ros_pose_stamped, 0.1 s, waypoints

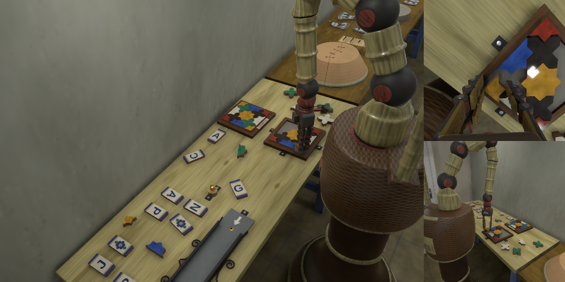R 285 -156 905, 0 0 -100, 42 -91 0, 39. Base. Camera 252 1015 1963, 26 -70 -67, -96 -28 -8
pose: {position: {x: 0.2851, y: -0.1557, z: 0.9045}, orientation: {x: -0.977, y: -0.214, z: 0.001, w: 0.001}}
gripper: {position: 0.0391}
base: {forward: 0.0000, left: 0.0000, turn_left: 0.000}

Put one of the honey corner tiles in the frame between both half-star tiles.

pose: {position: {x: 0.2847, y: -0.1548, z: 0.9043}, orientation: {x: -0.978, y: -0.210, z: 0.001, w: 0.002}}
gripper: {position: 0.0345}
